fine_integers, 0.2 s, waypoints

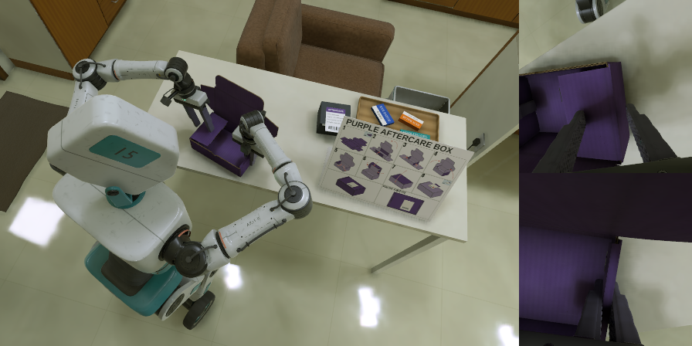R 475 -115 20, 0 0 -100, 6 -100 0, 9. L 462 95 82, 2 -30 -95, -6 95 -30, 60. Base. Camera -35 -457 1165, 38 22 -90, 59 -81 5
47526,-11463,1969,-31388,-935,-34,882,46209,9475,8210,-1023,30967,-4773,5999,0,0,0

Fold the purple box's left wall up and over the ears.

47525,-11397,1969,-31371,-947,-32,0,46274,8895,6354,-1027,31270,-2390,6021,21,-8,-1
